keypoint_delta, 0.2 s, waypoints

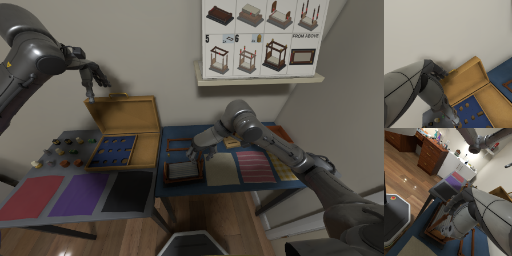R 39 460 280, -4 100 -4, -98 -4 -17, 36, tips 14 25 134, 26 77 136, 7 77 135, -11 43 71. L -357 260 459, 0 100 0, 7 0 -100, 104, tips 9 10 133, 25 -112 135, 7 -113 135, -11 -113 131. Base. Head -4 45. Camera 632, 0 71 71, 100 0 0

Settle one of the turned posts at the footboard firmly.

R500497513507500501495499500t499496500i500504500m500504500r500500500 L500500500500500500500500500 B500500500
